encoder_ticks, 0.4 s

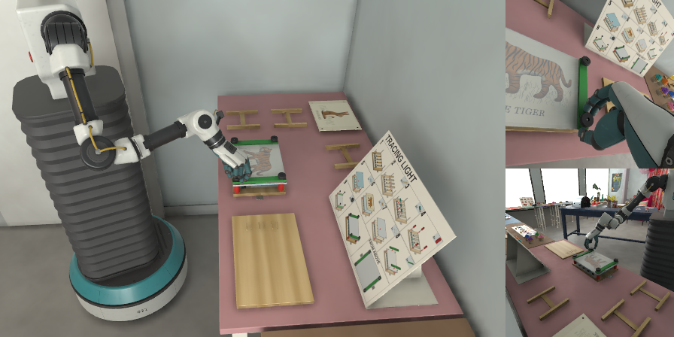R joints -6 40 106 10 -74 55, 408 -477 79, 0 0 -100, 73 -68 0, 28, tips 15 25 124, 23 68 125, 7 68 125, -10 40 66, -21 39 59. Torso joints 446. Base. Camera 51 -1410 906, 32 71 -62, 91 -40 1
1981,2506,3254,2163,1202,2679,28,15,25,124,23,68,125,7,68,125,-10,40,66,-21,39,59,446,0,0,2048

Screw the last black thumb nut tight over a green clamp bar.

1985,2504,3248,2162,1203,2678,28,15,25,124,23,69,125,7,68,125,-10,40,66,-21,39,59,446,0,0,2048
